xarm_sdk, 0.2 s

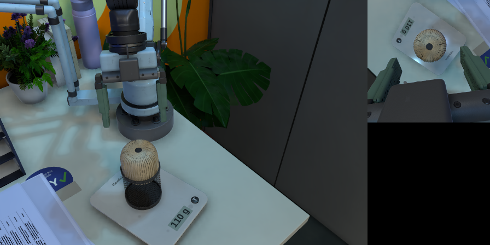R 240 -9 984, 38 2 -92, 6 -100 0, 94. Camera 734 31 1414, -74 8 -67, 10 100 1
arm.set_servo_cartesian([240.0, -9.3, 983.7, -179.9, -22.4, 3.4])
arm.set_gripper_position(848)

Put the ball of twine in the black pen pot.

arm.set_servo_cartesian([239.1, -8.9, 986.6, -179.9, -22.3, 3.4])
